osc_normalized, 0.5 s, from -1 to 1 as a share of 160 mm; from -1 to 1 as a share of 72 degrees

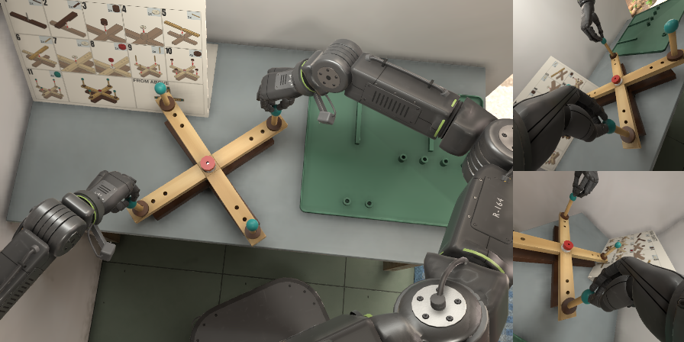R 515 -221 186, 0 0 -100, 50 86 0, 3, tips 13 32 105, 20 47 105, 5 47 105, -8 34 55, -18 33 50. L 455 115 185, 0 -1 -100, -57 82 -1, 2, tips 12 -31 104, 20 -47 105, 5 -44 103, -8 -34 56, -18 -33 50. Base. Camera 186 -37 1130, 23 -10 -97, -40 -92 0

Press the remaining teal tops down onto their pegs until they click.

[-0.001, 0.002, -0.009, 0.000, 0.000, 0.000, 0.93, -0.007, -0.002, -0.004, 0.006, 0.000, 0.006, 0.000, 0.000, 0.000, 0.000, 0.000, 0.000, 0.000, 0.000, 0.000, -0.001, 0.000, -0.008, 0.000, 0.000, 0.000, 0.87, 0.006, -0.002, 0.001, 0.000, 0.000, 0.000, 0.004, -0.032, 0.020, 0.000, 0.000, 0.000, 0.000, 0.000, 0.000, 0.000, 0.000, 0.000]
